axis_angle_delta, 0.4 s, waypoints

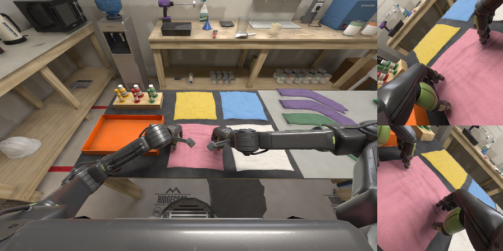R 394 -132 30, 0 2 -100, 97 24 1, 41, tips 12 23 126, 22 79 130, 1 79 130, -15 84 126, -32 85 110. L 410 54 29, 1 0 -100, -97 25 -1, 58, tips 13 -9 126, 25 -81 129, 2 -85 130, -14 -84 126, -31 -85 110. Base. Head 0 52. Camera 97 -1 554, 61 0 -79, 0 -100 0

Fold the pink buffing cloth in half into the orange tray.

right position: 0.1 0.1 -0.1; rotation: -0.68 0.08 -0.73 0.7; gripper: 9.6; thumb: 0.2 -3.8 -0.4; index: 0.0 2.9 -0.6; middle: 0.3 2.7 -0.4; ring: 0.2 2.2 -0.5; little: 0.3 1.9 -0.9
left position: 0.1 0.0 -0.1; rotation: 0.06 0.11 0.99 0.5; gripper: 9.6; thumb: 0.1 2.2 -0.4; index: -0.5 -2.5 -0.6; middle: 0.1 -2.1 -0.5; ring: 0.2 -2.2 -0.5; little: 0.4 -2.0 -0.8
base: 0.0 0.0 0.0
head: 0.1 0.0
